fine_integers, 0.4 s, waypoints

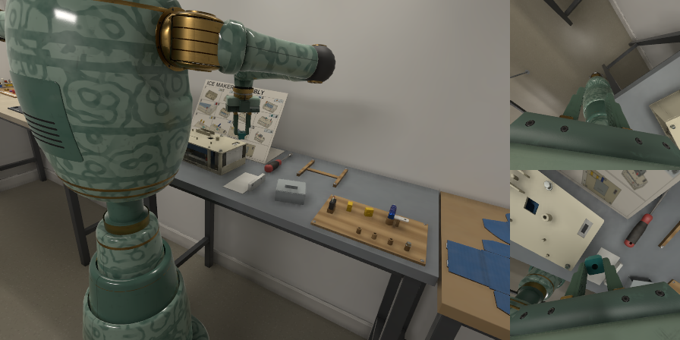R 396 -135 1017, 0 -1 -100, 69 -73 1, 29. L 254 387 1023, 0 0 -100, 61 -79 0, 38. Base. Camera -461 -666 1332, 80 43 -42, 50 -86 7
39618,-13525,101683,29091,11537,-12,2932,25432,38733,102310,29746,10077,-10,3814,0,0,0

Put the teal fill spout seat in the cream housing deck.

41106,-3249,101037,25426,18380,72,0,25405,38719,102317,29734,10073,-10,3814,1,5,2
